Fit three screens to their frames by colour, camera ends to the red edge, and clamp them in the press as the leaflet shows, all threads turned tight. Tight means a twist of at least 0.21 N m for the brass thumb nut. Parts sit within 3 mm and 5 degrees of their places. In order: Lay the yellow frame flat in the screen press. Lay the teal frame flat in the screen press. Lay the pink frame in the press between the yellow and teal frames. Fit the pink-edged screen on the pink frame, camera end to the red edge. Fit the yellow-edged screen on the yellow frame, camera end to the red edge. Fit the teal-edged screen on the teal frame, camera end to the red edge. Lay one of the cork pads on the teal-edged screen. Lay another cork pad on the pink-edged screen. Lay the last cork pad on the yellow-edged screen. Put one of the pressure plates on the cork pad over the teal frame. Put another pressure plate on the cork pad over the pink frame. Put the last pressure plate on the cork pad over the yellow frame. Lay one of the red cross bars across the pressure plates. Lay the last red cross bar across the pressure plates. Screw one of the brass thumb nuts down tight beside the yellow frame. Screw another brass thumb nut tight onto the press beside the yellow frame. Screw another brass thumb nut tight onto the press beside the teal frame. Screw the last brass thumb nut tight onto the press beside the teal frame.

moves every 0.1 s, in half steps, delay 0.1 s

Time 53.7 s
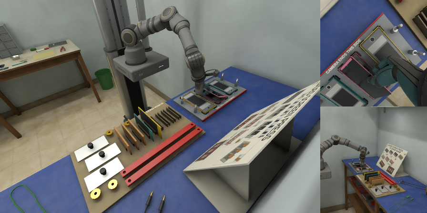C540 R551617411568554549454584472000t512534604i520544606m505545605e510542468

Rt500494501i500499500m500499500
Rt500492501i500499500m500500499
Rt501490502i500500499m500501500
Rt500491501i500501500m500501500
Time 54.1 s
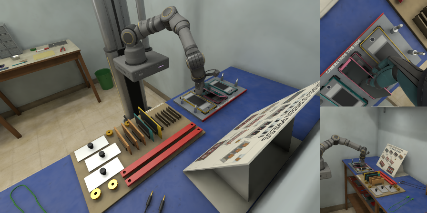C540 R551617411568554549454584472005t512526605i520543606m505545604e510542468

Rt499493500i500501500
Rt498495499
Rt498494499
Rt498493500
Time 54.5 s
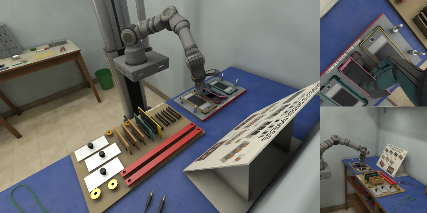C540 R551617411568554549454584472014t511518605i520544606m505545605e510542468

Rt498492500
Rt499493499
Rt499495499
hold
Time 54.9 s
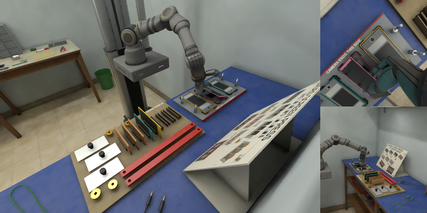C540 R551617411568554549454584472022t510510605i520544606m505545605e510542468

R500500498500500502500t500499500
R500500500493500512500
R500502500483500523500
R500502502475500533500
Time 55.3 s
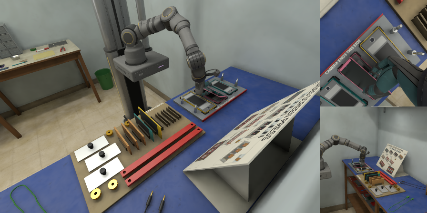C540 R551617411565560547449580469023t509509604i520544606m505545605e511543470

R500502500474500535500
R500502500474500535500
R500502500474500535500e514518535
R502504502474500535500e511516530
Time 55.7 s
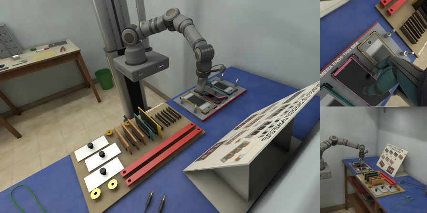C540 R551619411550579536434562457023t510509604i520544606m505545605e514546477

R502504502474500535500e509514524
R502504500474500535500e507514520
R502502500473500531500e507512516
R496502500475500517500
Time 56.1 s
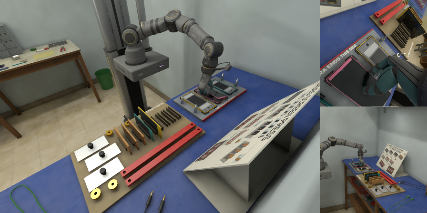C540 R551620410532592522423539449023t510509604i520544606m505545605e515548481

R492502500476500499500e500482540
R488500499479500489500
R488500497483500489500
R488500495
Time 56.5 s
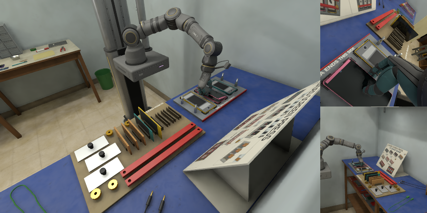C540 R550620410534594510424534445023t510509604i520544606m505545605e515545488

R492498492496500496500
R494498494
hold
hold
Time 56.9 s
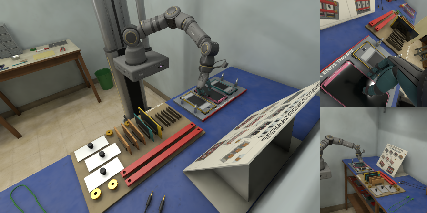C540 R549620409535593508424534444023t510509604i520544606m505545605e515545488

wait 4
R494474496t503512500i500507500m500506501
R490446492t503518500
R479412485498500502500t503509499i500505499m500504500
R467400475496500506500t502507499i500500499m500499499
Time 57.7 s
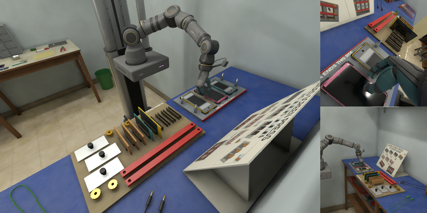C540 R548615409535593508424534444017t512520605i520549606m505550605e514541489

R440416461493500516500t501505500i500502500m500501500
R415446444491500524500
R399472432489500531500
R393482427487500531500
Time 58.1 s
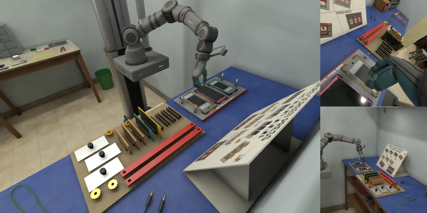C540 R537601401526596504422524443013t513526605i520551605m505551605e513538487

R391484427485498533500
R391484427485498533500
R391486429485498533500
R391486429485500531500
